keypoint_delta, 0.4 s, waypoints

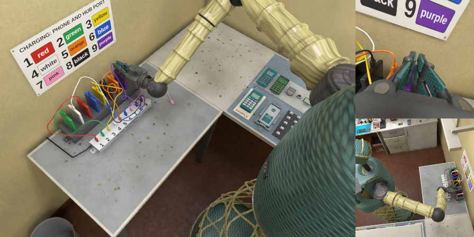R -199 931 846, -77 20 61, 62 0 78, 7. Camera 1117, 6 84 53, 100 -7 0

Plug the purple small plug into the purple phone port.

R503494500501500499501500499
